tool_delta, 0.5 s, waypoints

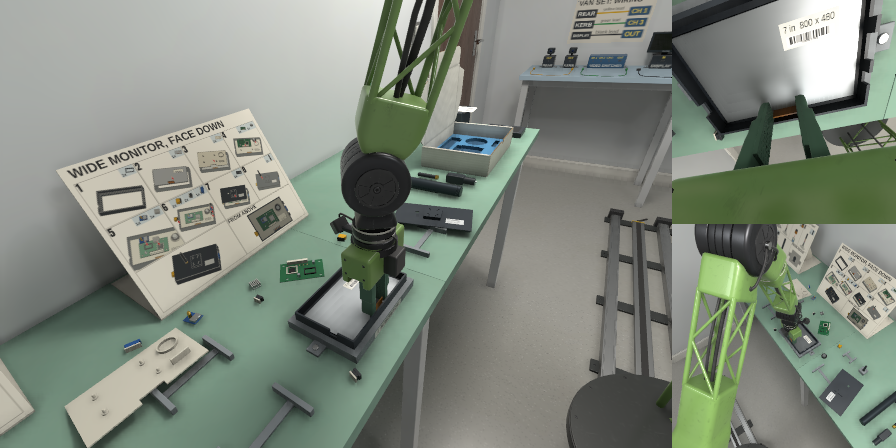R 33 425 421, -1 100 1, 57 0 82, 29. Base. Camera 1246, -4 52 85, 100 8 0

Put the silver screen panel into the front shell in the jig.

R501499502500499500491 B500500500
